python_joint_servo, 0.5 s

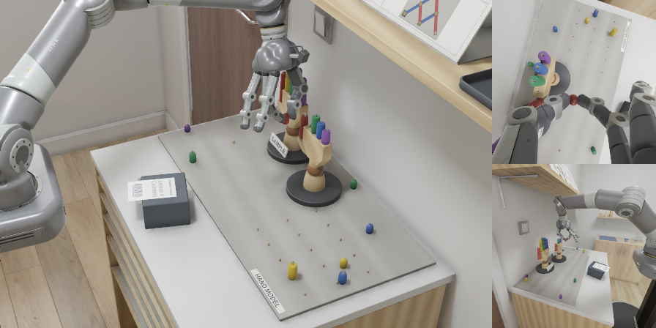R joints -47 59 -74 72 9 94 119, 707 23 246, 2 -35 -94, -96 -25 7, 9, tips 0 -18 175, 30 103 174, 0 14 177, -30 97 175. Torso joints 735. Base. Camera 100 -1262 1127, 30 75 -59, 93 -37 0
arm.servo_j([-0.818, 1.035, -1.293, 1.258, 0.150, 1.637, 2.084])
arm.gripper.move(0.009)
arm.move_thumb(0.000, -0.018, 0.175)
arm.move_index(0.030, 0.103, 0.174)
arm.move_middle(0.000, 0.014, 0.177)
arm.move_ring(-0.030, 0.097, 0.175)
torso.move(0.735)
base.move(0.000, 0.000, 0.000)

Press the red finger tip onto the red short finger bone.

arm.servo_j([-0.592, 1.179, -1.224, 0.766, 0.083, 1.921, 2.163])
arm.gripper.move(0.000)
arm.move_thumb(0.000, 0.008, 0.162)
arm.move_index(0.030, 0.108, 0.170)
arm.move_middle(0.000, -0.024, 0.154)
arm.move_ring(-0.030, 0.095, 0.176)
